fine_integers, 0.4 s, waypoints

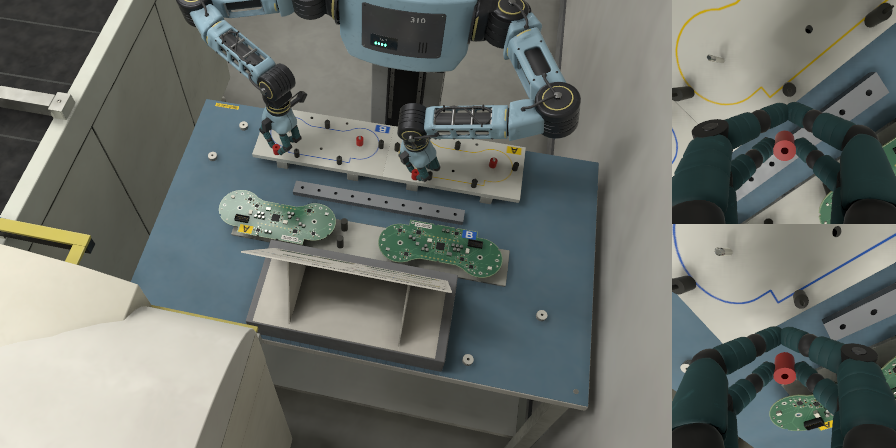R 326 -264 108, 5 -3 -100, 49 87 0, 0, tips 18 -7 127, 19 4 125, -19 15 130, -19 -14 130. L 323 99 103, -16 13 -98, 63 77 0, 0, tips 19 8 127, 19 -3 125, -19 -14 130, -19 16 130. Base. Camera 1327 158 1526, -49 -14 -86, -23 97 -3
32555,-26394,10753,7772,29909,-264,0,1837,-705,12658,1857,392,12495,-1857,1537,13035,-1857,-1431,13038,32317,9935,10337,-9898,-27714,-1017,0,1854,774,12685,1857,-309,12498,-1857,-1403,13039,-1857,1561,13033,0,0,0

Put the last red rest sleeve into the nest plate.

32589,-26311,10691,7768,29918,-274,0,1846,-1101,12853,1857,732,12676,-1857,419,12622,-1857,-317,12629,32357,10028,10272,-9874,-27689,-1063,0,1854,1161,12865,1857,-667,12672,-1857,-286,12632,-1857,449,12631,-9401,-114,8
